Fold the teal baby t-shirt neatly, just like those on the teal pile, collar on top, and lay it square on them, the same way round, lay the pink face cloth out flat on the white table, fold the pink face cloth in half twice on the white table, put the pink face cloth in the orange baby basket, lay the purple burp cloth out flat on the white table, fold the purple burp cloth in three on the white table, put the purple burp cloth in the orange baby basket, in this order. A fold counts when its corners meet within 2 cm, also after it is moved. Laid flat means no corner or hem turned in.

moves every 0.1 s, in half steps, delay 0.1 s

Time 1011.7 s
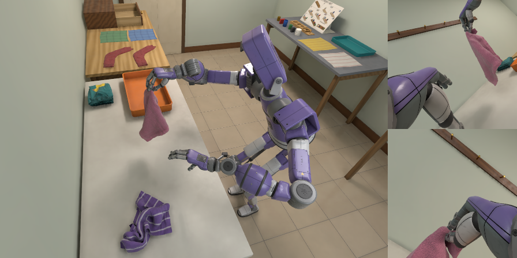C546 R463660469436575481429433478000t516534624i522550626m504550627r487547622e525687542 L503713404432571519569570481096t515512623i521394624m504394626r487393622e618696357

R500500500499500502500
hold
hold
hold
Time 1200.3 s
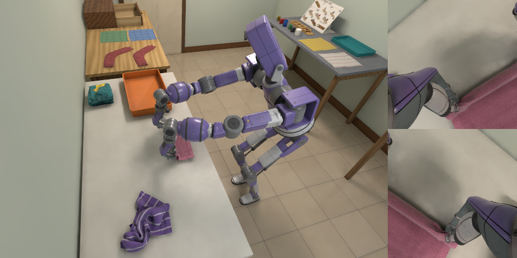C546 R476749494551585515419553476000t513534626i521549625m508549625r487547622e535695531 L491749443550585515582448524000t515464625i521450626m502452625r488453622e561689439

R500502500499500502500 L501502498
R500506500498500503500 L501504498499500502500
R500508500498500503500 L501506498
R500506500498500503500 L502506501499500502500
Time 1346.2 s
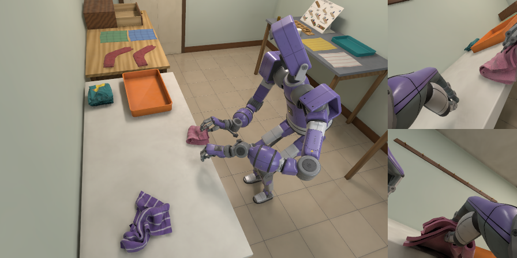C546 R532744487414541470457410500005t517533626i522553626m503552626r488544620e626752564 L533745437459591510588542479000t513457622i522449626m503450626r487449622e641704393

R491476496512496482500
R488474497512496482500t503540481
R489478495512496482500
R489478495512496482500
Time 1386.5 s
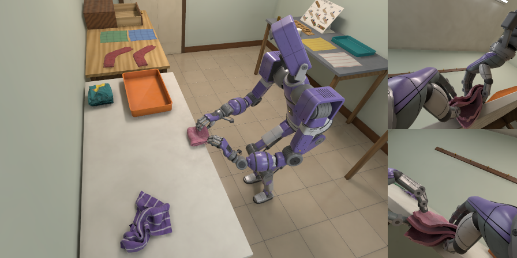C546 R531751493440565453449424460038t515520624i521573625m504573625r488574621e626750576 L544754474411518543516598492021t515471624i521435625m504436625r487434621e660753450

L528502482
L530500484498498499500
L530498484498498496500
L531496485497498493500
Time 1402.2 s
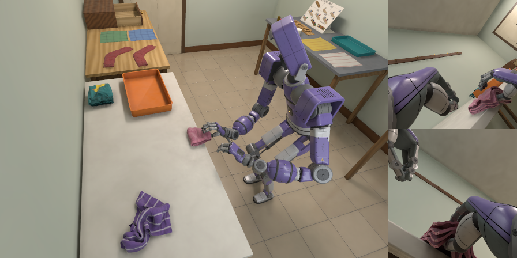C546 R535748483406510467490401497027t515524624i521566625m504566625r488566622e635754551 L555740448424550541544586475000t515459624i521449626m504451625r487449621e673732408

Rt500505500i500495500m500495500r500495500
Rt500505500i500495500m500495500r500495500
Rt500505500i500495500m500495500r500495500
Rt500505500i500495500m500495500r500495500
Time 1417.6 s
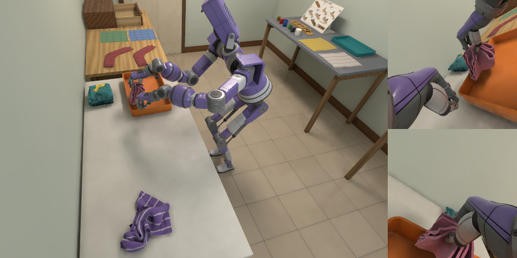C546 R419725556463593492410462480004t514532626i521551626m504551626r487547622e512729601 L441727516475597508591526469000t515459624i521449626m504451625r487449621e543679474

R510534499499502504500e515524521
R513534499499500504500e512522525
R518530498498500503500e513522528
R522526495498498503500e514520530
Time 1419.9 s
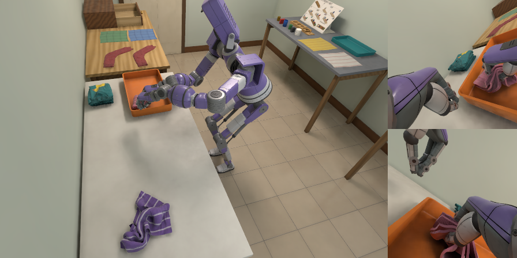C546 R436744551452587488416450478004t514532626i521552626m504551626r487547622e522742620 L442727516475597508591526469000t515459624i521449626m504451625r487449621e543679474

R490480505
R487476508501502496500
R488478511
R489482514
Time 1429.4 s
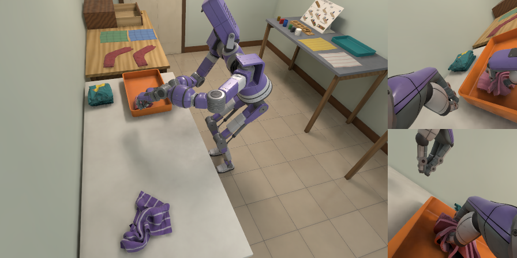C546 R439747550448585488417447481004t514532626i521552626m504551626r487547622e525744620 L442727516475597508591526469000t515459624i521449626m504451625r487449621e543679474

R491484513499500497500
R489480517501500496500
R484476518
R482474517501500496500
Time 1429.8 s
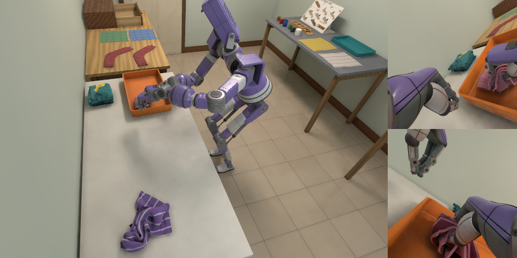C546 R438744552450586488416449481004t514532626i521552626m504551626r487547622e523743621 L442727516475597508591526469000t515459624i521449626m504451625r487449621e543679474

R482472512502500494500
R482468510503500492500
R480466506503502492500e475482484
R479466503501502491500e491488463
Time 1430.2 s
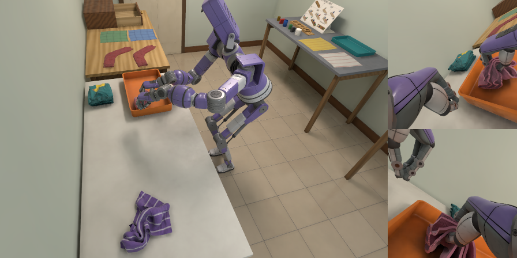C546 R434738555454588490414452481004t514532626i521552626m504551626r487547622e518740621 L442727516475597508591526469000t515459624i521449626m504451625r487449621e543679474

R478466500501500491500e502490446
R479466499503500492500e502486446
R481468497502500494500e496482452
R482468495502500494500e490478457
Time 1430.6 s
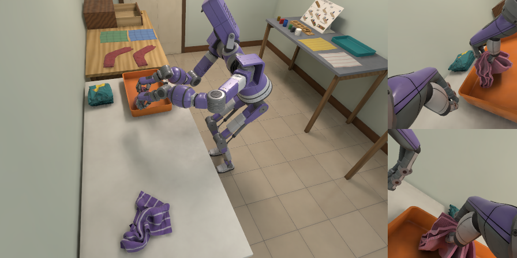C546 R430731555459591491411458480004t514532626i521552626m504551626r487547622e517737612 L442727516475597508591526469000t515459624i521449626m504451625r487449621e543679474

R480468494502500494500e485476464
R480468494e485474469
R482470495502502497500e484474473
R485474497e485476479
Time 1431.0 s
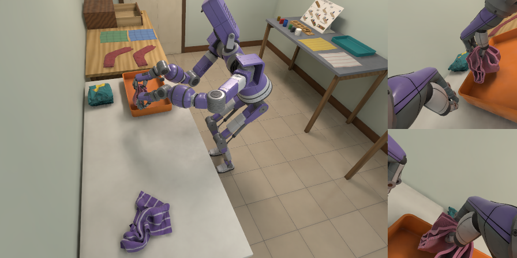C546 R426725554462592491410461480004t514532626i521552626m504551626r487547622e514732604 L441727516475597508591526469000t515459624i521449626m504451625r487449621e543679474

R488480497501500498500e488482485
R492486497499500497500e492488490
hold
hold
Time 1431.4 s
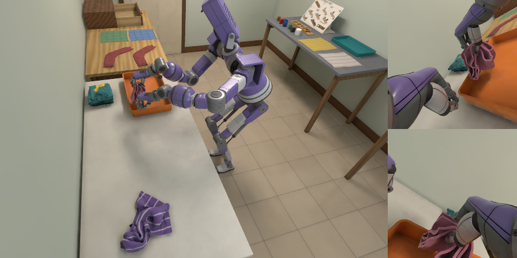C546 R424721553464593492409463480004t514532626i521552626m504551626r487547622e512728601 L442728516475597508591526469000t515459624i521449626m504451625r487449621e543679474

hold
hold
hold
hold
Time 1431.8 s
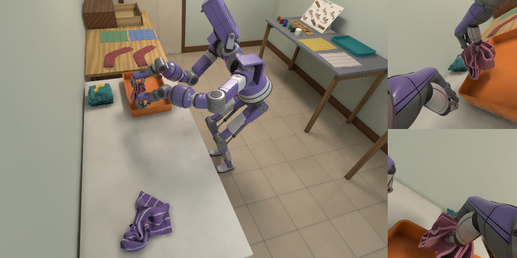C546 R424721553464593492409463480004t514532626i521552626m504551626r487547622e512728600 L442727516475597508591526469000t515459624i521449626m504451625r487449621e543679474

hold
hold
hold
hold
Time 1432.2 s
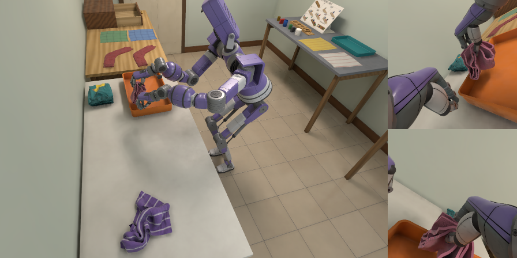C546 R424721553464593492409463480004t514532626i521552626m504551626r487547622e512728600 L442727516475597508591526469000t515459624i521449626m504451625r487449621e543679474

hold
R494492498501500503500 L507498493
R488484497498500506500 L513494484499500497500
R480476494497500512500e487492508 L523488472499500494500
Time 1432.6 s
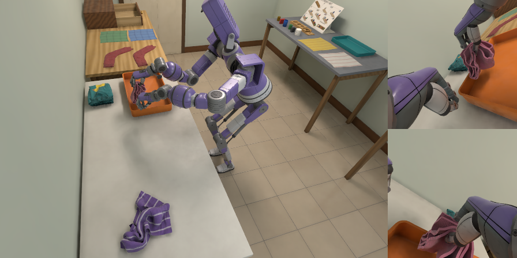C546 R423720553462592492410461480004t514532626i521552626m504551626r487547622e511728600 L442727515475597508591526469000t515459624i521449626m504451625r487449621e543679473

R474470493496500517500e482490517 L529486466498500492500
R468466491496500521500e479488522 L535486461497500491500
R466468490495500523500e478488524 L540488457497500491500
R466472490495500526500e480490527 L540490457497500491500
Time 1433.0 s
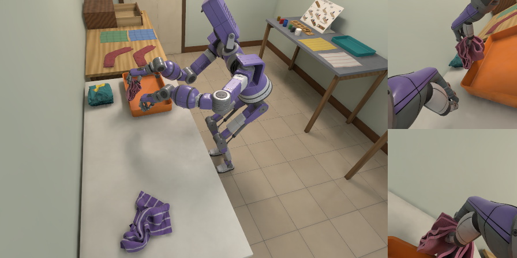C546 R417714551451586489416450482004t514532626i521552626m504551626r487547622e508726603 L449724508481598506593520469000t515459624i521449626m504451625r487449621e549677470

R469476489495498526500e481490529 L539492461497500491500
R468480491495498526500e484492525 L539492466497500491500
R468484491494500524500e490496515 L537496469498500492500
R472488491494500524500 L533496471498500492500
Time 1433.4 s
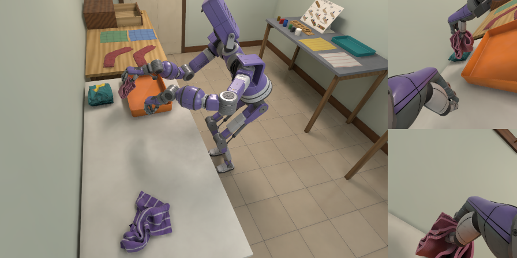C546 R409709549436576486426435483004t514533626i521552626m504551626r487547622e504723608 L458723500487599504594514468000t515459624i521449626m504451625r487449621e556675466

R478490493493500522500 L530496476497500493500
R483496496496500517500 L521498485499500494500
R488500497498500511500 L515500491
R494500498498500506500
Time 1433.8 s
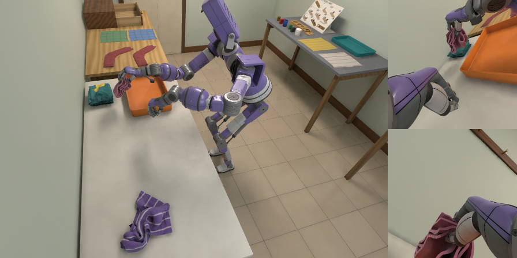C546 R404706548426566484436425485004t514533625i521553626m504551626r487547622e504724609 L463722495491600503594509468000t515459624i521449626m504451625r487449621e561675464

hold
hold
R500500500
hold
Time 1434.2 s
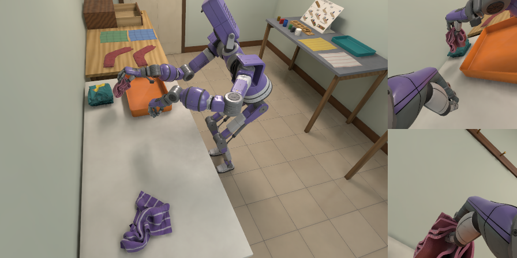C546 R404706548425564484437424486004t514533625i521553626m504551626r487547622e504724609 L464723495491600503594509468000t515459624i521449626m504451625r487449621e562675464

hold
hold
R501498498
hold
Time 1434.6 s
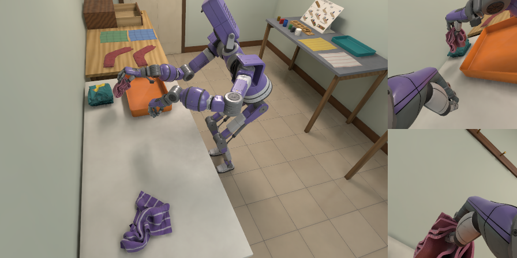C546 R404706548425565484437424486004t514533625i521553626m504551626r487547622e504724609 L464723495491600503594509468000t515459624i521449626m504451625r487449621e562675464

hold
hold
hold
hold
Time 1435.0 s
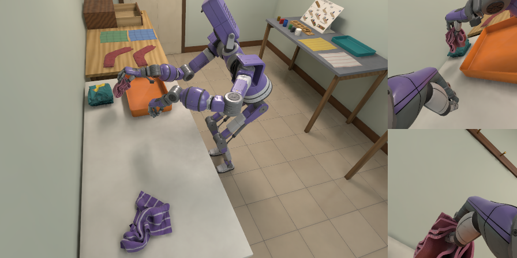C546 R404706547425565484437424486004t514533625i521553626m504551626r487547622e504724608 L464723495491600503594509468000t515459624i521449626m504451625r487449621e562675464

hold
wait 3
R496490499498498511500
R490480501497496519500
R488476500499496523500
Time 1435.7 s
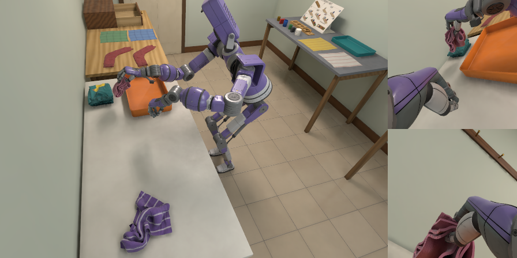C546 R403705547423561482441421486004t514533625i521553626m504552626r487547622e504724609 L464723495491600503594509468000t515459624i521449626m504451625r487449621e562675464

R492476497500494522500e494498513
R494478494500492522500e489494521
R497480493500490522500e485492526
R498484492500490519500e488492523
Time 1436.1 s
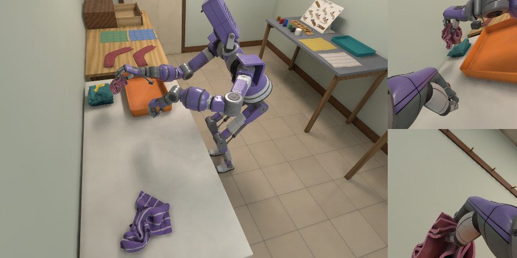C546 R401700546415548479455412483004t515533625i521553626m504552626r487547622e503723611 L464722495491600503594509468000t515459624i521449626m504451625r487449621e562675464

R501484491502488518500
R503488488504486517500
R504492486505486515500
R508494484503488514500
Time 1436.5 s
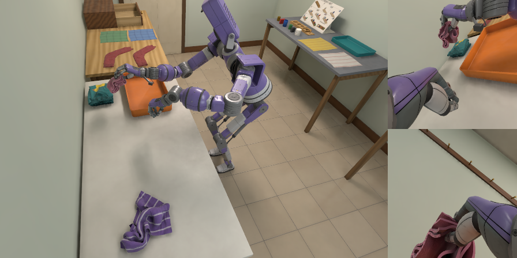C546 R401696544412538472467408478004t515533625i521553626m504552626r487547622e501722615 L464723495491600503594509468000t515459624i521449626m504451625r487449621e562675464

R509496482501488510500
R511500483502486508500
R511500483503486507500
R511502483503488507500
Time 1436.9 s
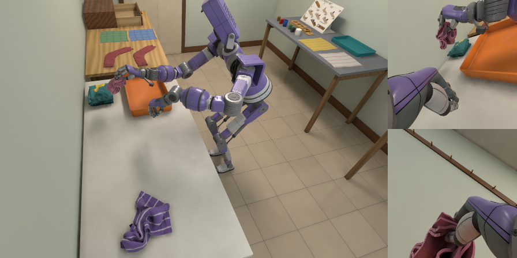C546 R403696540412532464476406474004t515534625i521553627m504552627r487547622e501723615 L464723495491600503594509468000t515459624i521449626m504451625r487449621e562675464

R513502480503486507500
R515506481504486505500
R514508483504486505500
R514508483503486502500
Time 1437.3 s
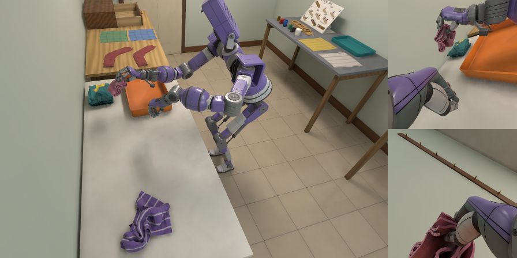C546 R406696536415530457483406469004t515534625i521554627m504552627r487547622e502724615 L464723495491600503594509468000t515459624i521449626m504451625r487449621e562675464

R514510483503486502500
R508504491503492502500
R505504496
hold
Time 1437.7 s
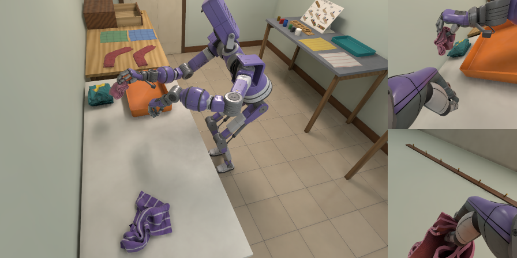C546 R408698533418530451486407466004t515534625i521554627m504552627r487547622e502724615 L464723495491600503594509468000t515459624i521449626m504451625r487449621e562675464

hold
hold
hold
hold
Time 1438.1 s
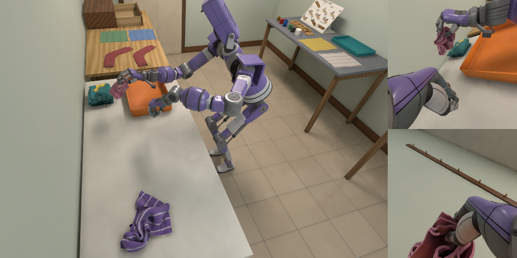C546 R408698533418530451486407466004t515534625i521554627m504552627r487547622e502724615 L464723495491600503594509468000t515459624i521449626m504451625r487449621e562675464

hold
hold
hold
R512498489502490504500
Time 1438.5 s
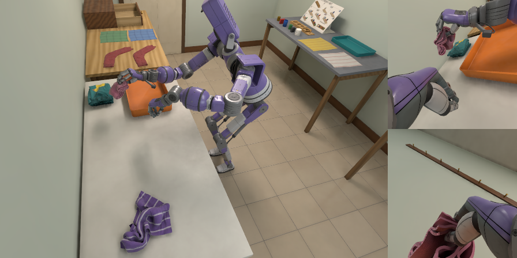C546 R408698533418530451486407466004t515534625i521554627m504552627r487547622e502724615 L464723495491600503594509468000t515459624i521449626m504451625r487449621e562675464

R525498476507480507500
R534500470509474508500
R535500472509474508500
R534502474509474508500
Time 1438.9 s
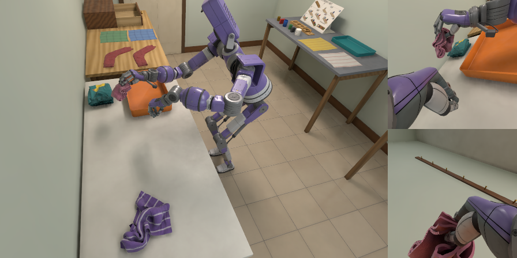C546 R414698528424529442495408461004t516534625i521554627m504552626r487547622e502724616 L464723495491600503594509468000t515459624i521449626m504451625r487449621e562675464

R535502475509474508500
R537504476509474508500e495494508
R536506481509476508500
R528506490511478505500
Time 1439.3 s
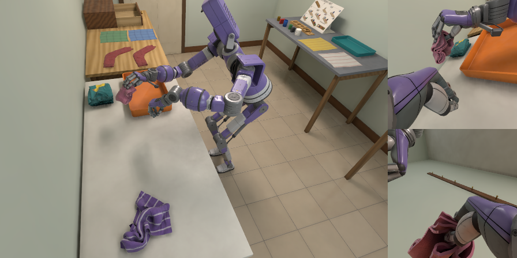C546 R422699522434529431508411455004t516534625i522554627m504552626r487547622e501723617 L464723495491600503594509468000t515459624i521449626m504451625r487449621e562675464

R520504499512478500500
R515506507513480499500
R512510510516482498500
R511512512517482496500
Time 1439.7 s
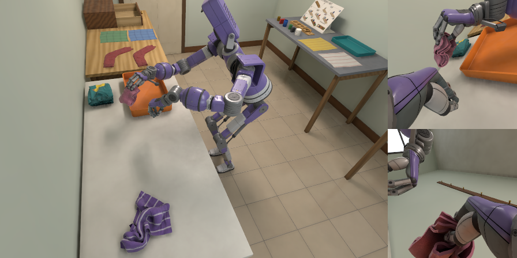C546 R426700522444535425516415449003t517534625i521554627m504551626r487547622e498720622 L464723495491600503594509468000t515459624i521449626m504451625r487449621e562675464

R510514514518484495500
R508518517519484493500
R509518520520486494500
R506520523520488494500
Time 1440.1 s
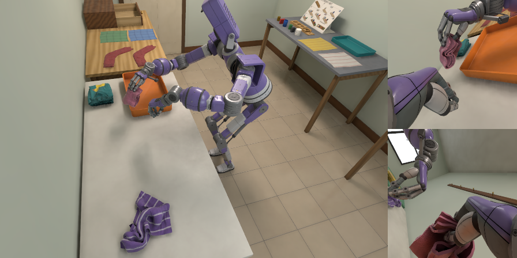C546 R428704525454546424519422440003t517534625i521554627m504551626r487547622e494714627 L464723495491600503594509468000t515459624i521449626m504451625r487449621e562675464

R506522528520488491500e484466532
R504522531521490490500e485464531
R502522534524492489500
R500524536524494489500
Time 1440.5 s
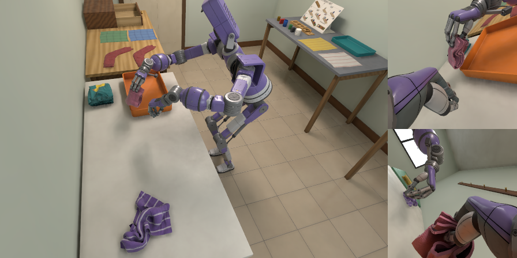C546 R430709531462560429520431431003t517534625i521554627m504551626r487547622e491708634 L464722495491600503594509468000t515459624i521449626m504451625r487449621e562675464

R500522536522496488500
R500514526514496493500
hold
hold
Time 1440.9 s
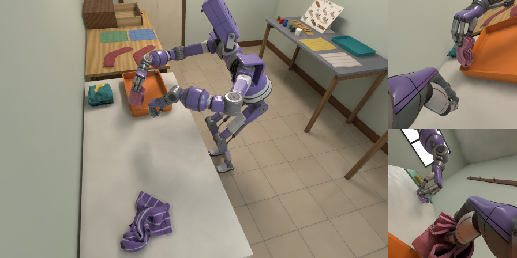C546 R430713537469570436518438423003t517534625i521554627m504551626r487547622e489703638 L464723495491600503594509468000t515459624i521449626m504451625r487449621e562675464

R501500498501500498500
hold
R500500500
hold
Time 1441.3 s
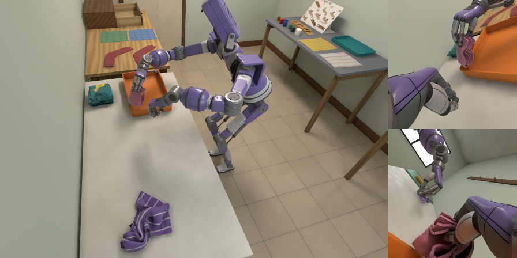C546 R430713537469571437518439423003t517534625i521554627m504551626r487547622e489703638 L464723495491600503594509468000t515459624i521449626m504451625r487449621e562675464

hold
hold
hold
R505498503503498499500 L503498499
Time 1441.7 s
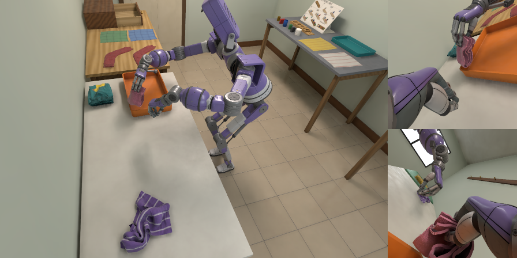C546 R430713537469571436518439423003t517534625i521554627m504551626r487547622e489703638 L464723495491600503594509468000t515459624i521449626m504451625r487449621e562675464

R512498510508496498500 L506498502498502499500
R521496519514494497500 L509498504498504499500
R528496523518492495500 L513498506498506499500
R534492529522490493500 L515498507499506497500
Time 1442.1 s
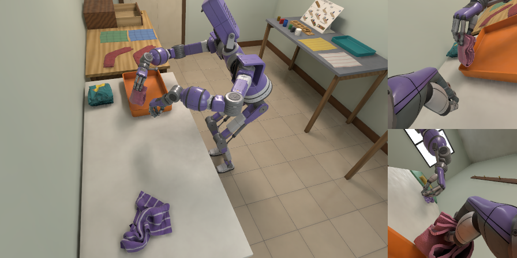C546 R433713540472575440519444420003t517534626i521554627m504551626r487547622e489701641 L465722495492600502594508467000t515459624i521449626m504451625r487449621e562674463

R537494531525490490500 L516496508499508497500
R539494532525490490500e494458527 L518496509499508497500
R539496532525490490500 L519496508499508497500
R539494532527492491500 L519498508499508497500
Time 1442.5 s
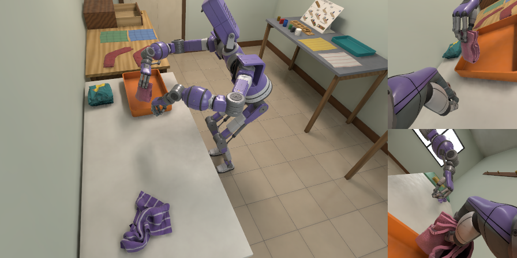C546 R442712547481586453522457413003t517534626i521554627m504551626r487547622e488694646 L469722497494600502592506461000t515459624i521449626m504451625r487449621e564674463

R538496534527494491500 L518498509499508497500
R538498534527494491500 L517498511498510496500
R536498533527494491500 L517496511498510496500
R537498531527496491500 L517496511499510497500
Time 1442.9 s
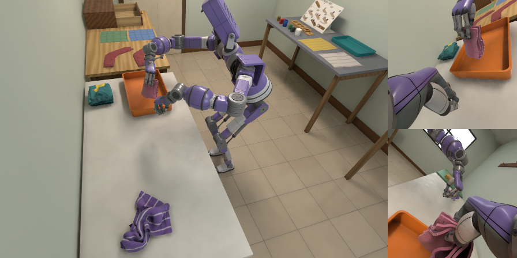C546 R450712555488594469524472407003t517534626i521554627m504551626r487547622e487687651 L473721499496600501589504455000t515459624i521449626m504451625r487449621e565674462

R537498531527498491500 L518498509499508497500
R537500531527498491500e501468510 L518498509499508497500
R535500530527498491500 L515496510498510496500
R532500528524498492500 L514496511498510496500
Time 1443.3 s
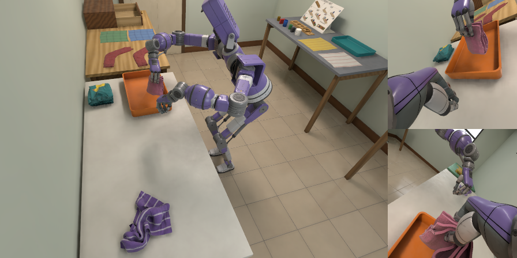C546 R458712562494599488524489404003t517534626i521554627m504551626r487547622e487681653 L476720501498600501586502450000t515459624i521449626m504451625r487449621e567674462

R528500523522498493500 L512498510499508497500
R521500519518500495500 L509500508499506497500
R516500513512500496500 L507500504
R507502507508500498500
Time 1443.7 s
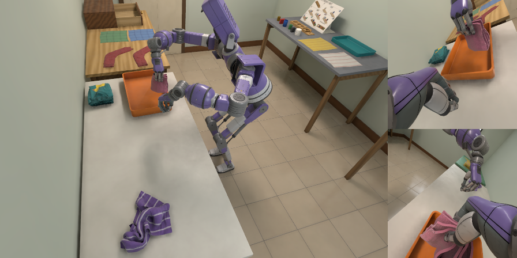C546 R463712567498600501525502403003t517534626i521554627m504551626r487547622e487677653 L479720503500600500584500445000t515459624i521449626m504451625r487449621e567674462

hold
L500500500
hold
hold
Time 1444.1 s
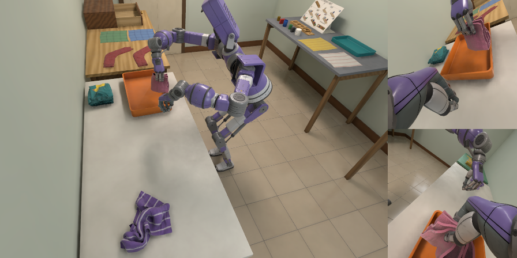C546 R464712568499600504525504403003t517534626i521553627m504551626r487547622e487676653 L479720503500600500584500445000t515459624i521449626m504451625r487449621e567674462

hold
hold
B501498500
B503494500
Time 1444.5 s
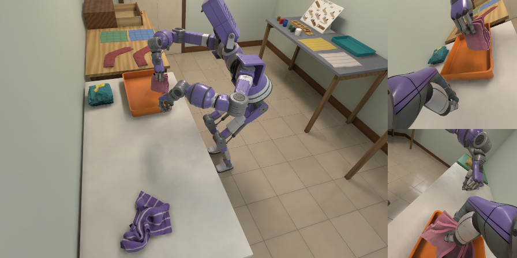C546 R464712568499600504525504403003t517534626i521553627m504551626r487547622e487676653 L479720503500600500584500445000t515459624i521449626m504451625r487449621e567674462

B505489500
R499500502 B508483501
B510479501
B512475501
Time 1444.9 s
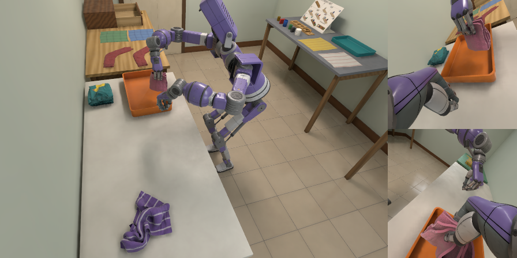C546 R460712572499600504525504403003t517534626i521553627m504551626r487547622e484676656 L475720507500600500584500445000t515459624i521449626m504451625r487449621e564674465

B514472500
B515468500
B516466501
B517464501
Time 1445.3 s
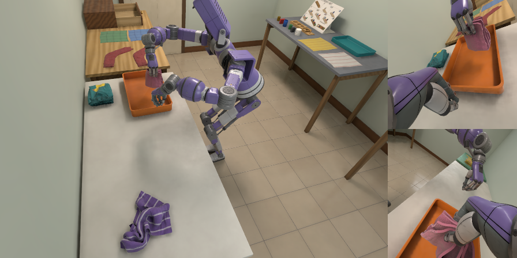C546 R451712582499600504525504403003t517534626i521553627m504551626r487547622e476676666 L466720517500600500584500445000t515459624i521449626m504451625r487449621e556674475

B518462501
B519461501
B519460501
B519461501
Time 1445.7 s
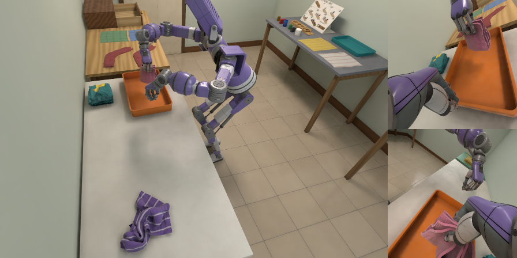C546 R439712594499600504525504403003t517534626i521553627m504551626r487547622e464676678 L455720530500600500584500446000t515459624i521449626m504451625r487449621e544674488

R501500498500500500500 B518462501
B517464501
B516466501
B515469501
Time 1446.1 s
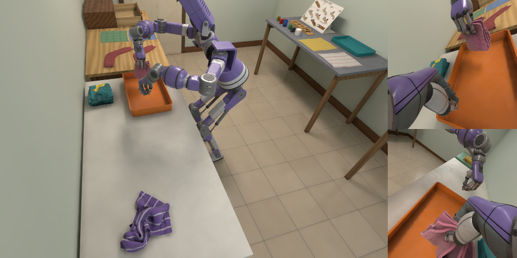C546 R428713607499600504526504403003t517534626i521553627m504551626r487547622e452676691 L443720543500600500584499446000t515459624i521449626m504451625r487449621e533674501

B514472500
B512475500
B510479500
B508484501
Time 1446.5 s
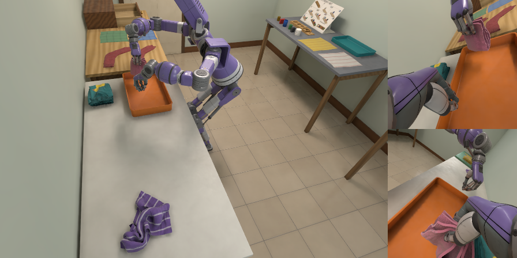C546 R419713616499600503526504403003t517534626i521553627m504551626r487547622e443676701 L435720552500600500584499446000t515459624i521449626m504451625r487449621e524674510

B505489501
B503494500
hold
hold
